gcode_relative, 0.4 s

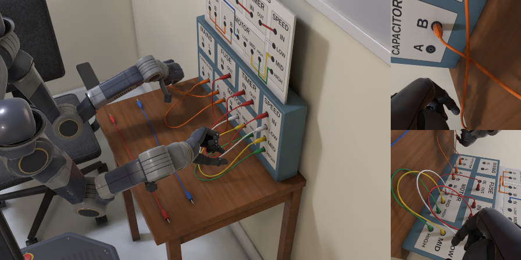R 534 -259 180, 81 -23 -53, 28 96 0, 11, tips 15 28 125, 16 65 125, 6 44 74, -10 40 66, -21 39 59. L 586 274 24, -7 57 -82, -99 -13 0, 13, tips 15 -28 125, 15 -67 126, 6 -44 74, -10 -40 66, -22 -39 59. Base. Camera 137 -1064 1120, 27 67 -69, 91 -41 -3

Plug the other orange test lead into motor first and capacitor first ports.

T1 G91 G1 X0.0 Y0.0 Z0.0 A0.0 B0.0 C0.0 S10.9
T2 G91 G1 X0.0 Y0.2 Z-7.8 A0.0 B0.0 C0.6 S7.1
T2 M100 (thumb) -0.5 -6.4 -0.2
T2 M100 (index) 0.1 5.9 0.0
